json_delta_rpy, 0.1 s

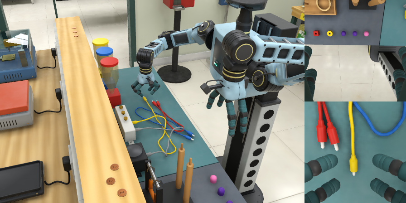R 408 -218 853, 0 0 -100, 100 4 0, 39, tips 19 -27 112, 19 27 112, -19 27 112, -19 -28 112. L 360 415 1166, 0 0 -100, 0 -100 0, 112, tips 19 66 131, 19 -66 131, -19 -66 131, -19 66 131. Base. Camera 780 987 1690, -26 -78 -57, -95 32 1

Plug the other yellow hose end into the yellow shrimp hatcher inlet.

{"right": {"position": {"x": -0.1, "y": -1.0, "z": -4.8}, "rotation": {"roll": 0.0, "pitch": 0.0, "yaw": -1.0}, "grip": 0.34, "thumb": {"thumb_x": 0.0, "thumb_y": 2.5, "thumb_z": -1.0}, "index": {"index_x": 0.0, "index_y": -1.7, "index_z": -1.0}, "middle": {"middle_x": 0.0, "middle_y": -1.7, "middle_z": -1.0}, "ring": {"ring_x": 0.0, "ring_y": 1.6, "ring_z": -1.0}}, "left": {"position": {"x": 0.0, "y": -0.3, "z": 0.1}}}
